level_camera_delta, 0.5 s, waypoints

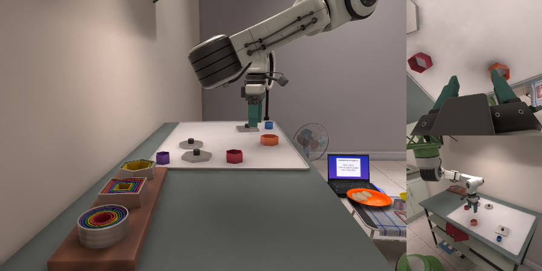R 167 191 931, -1 100 0, 35 1 94, 67. Base. Camera 289, -1 25 97, 100 3 0

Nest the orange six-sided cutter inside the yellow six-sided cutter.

R559535547500495500500 B500500500
